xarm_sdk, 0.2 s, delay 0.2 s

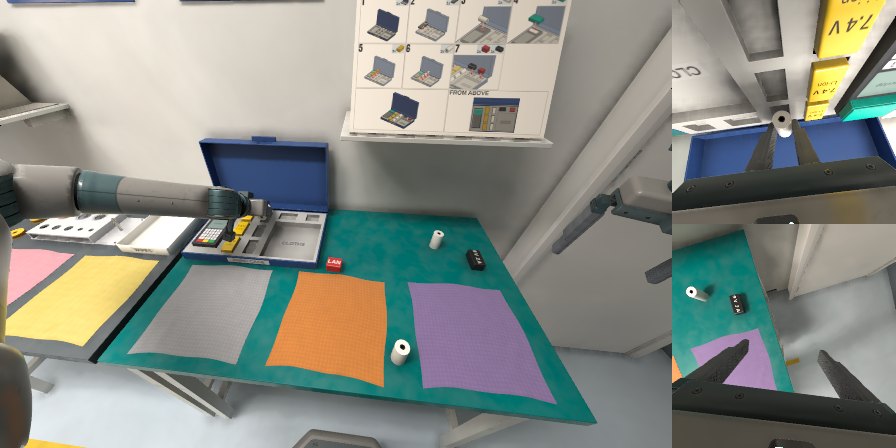R 479 -471 209, 15 -7 -99, -42 -91 0, 128. L 752 329 62, 76 0 -64, 0 100 0, 28. Base. Head 6 40. Camera 139 8 543, 76 8 -65, 11 -99 0
right.set_servo_cartesian([478.5, -471.2, 209.2, 179.8, -9.7, -25.0])
right.set_gripper_position(850)
left.set_servo_cartesian([752.5, 328.9, 61.6, -179.8, 49.8, -179.7])
left.set_gripper_position(189)
base.move(0.0, 0.0, 0.0)
head.move(6.1, 40.1)

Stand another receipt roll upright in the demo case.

right.set_servo_cartesian([478.6, -471.4, 209.1, 179.8, -9.6, -25.0])
left.set_servo_cartesian([753.5, 326.9, 56.7, -179.8, 49.8, -179.7])
left.set_gripper_position(9)
base.move(0.1, 0.1, 0.0)
head.move(6.0, 40.0)
